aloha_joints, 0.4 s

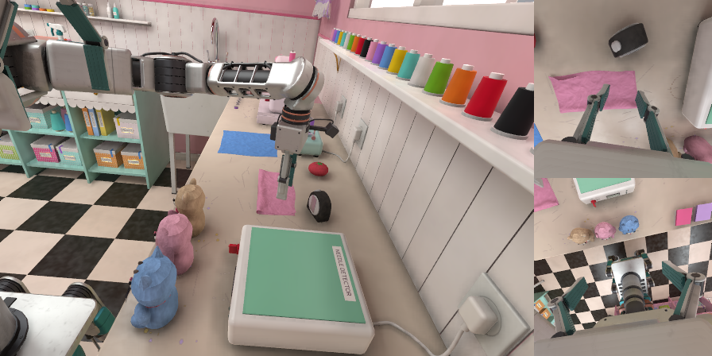R joints 140 11 -96 92 -84 113 -138, 419 -6 1176, 0 0 -100, 0 -100 0, 144. L joints 90 23 -73 53 119 -123 55, 726 276 912, 1 1 -100, -28 -96 -1, 56. Torso joints 237. Camera 656 -328 1296, 3 85 -52, 100 3 9
[1.575, 0.405, -1.268, 0.930, 2.072, -2.144, 0.954, 0.39, 2.442, 0.198, -1.673, 1.598, -1.461, 1.976, -2.414, 1.00, 0.237]

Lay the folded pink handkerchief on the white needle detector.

[1.592, 0.434, -1.309, 0.967, 2.109, -2.128, 1.221, 0.42, 2.442, 0.198, -1.673, 1.598, -1.461, 1.976, -2.414, 1.00, 0.237]
